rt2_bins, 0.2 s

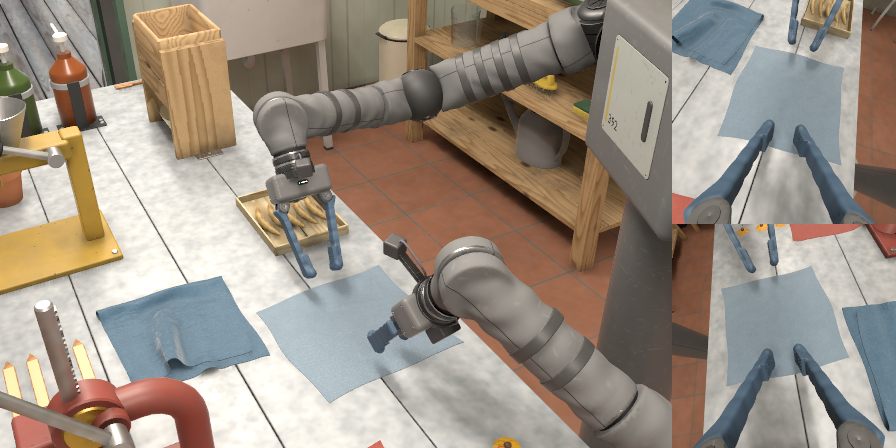R 581 -11 921, -20 55 -81, 94 34 1, 31. L 496 171 921, 31 -54 -79, -87 -50 0, 31. Camera 640 1046 1701, -7 -83 -55, -99 10 -3

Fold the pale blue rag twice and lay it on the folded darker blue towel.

0 128 127 112 128 128 128 192 129 128 111 128 128 128 191
